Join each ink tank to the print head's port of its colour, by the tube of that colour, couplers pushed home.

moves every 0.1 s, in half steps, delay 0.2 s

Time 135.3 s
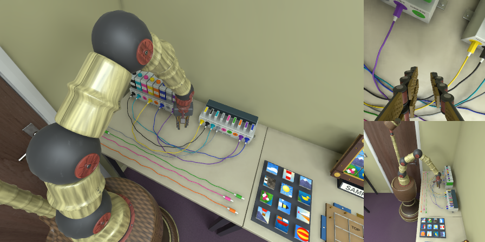C553 R499696389500600509600499508024e470544325

R401498509501472502500
R402496510501472502500
R401498509499472503500
R400498507499472503500
R401498509501472502500
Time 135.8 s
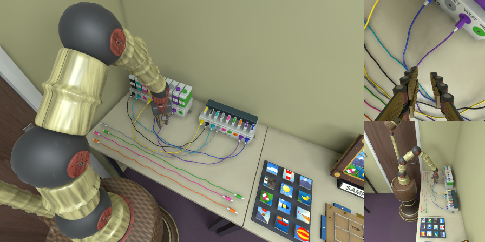C553 R469697391497600508594500535024e457542327

R401496509501474502500
R401498509501472502500
R401498509501472502500
R401498509501472502500
R401496509499472503500
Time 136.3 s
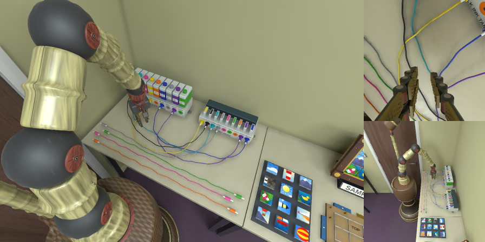C553 R443697394496600508581499558024e445542328

R401496509499472503500
R401496509501472502500
R401498509501472502500
R401500509502472504500
R402506510500472504500
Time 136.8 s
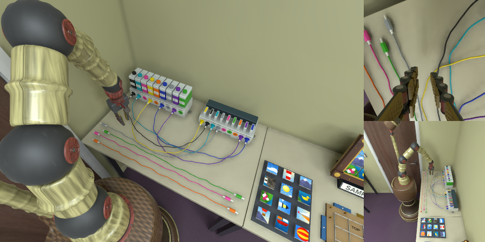C553 R418697396494600506566499575024e432543330

R407514508499474503500
R412518509501476502500
R427520506501478502500
R445518504501484502500
R467512501501490502500
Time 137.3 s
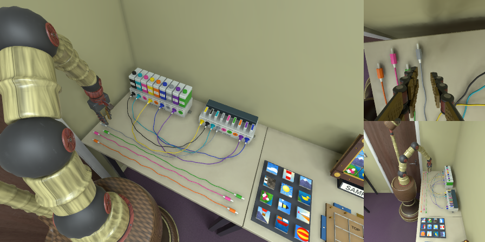C553 R394702399492600504546500589024e419549335

hold
R499498498
hold
hold
hold
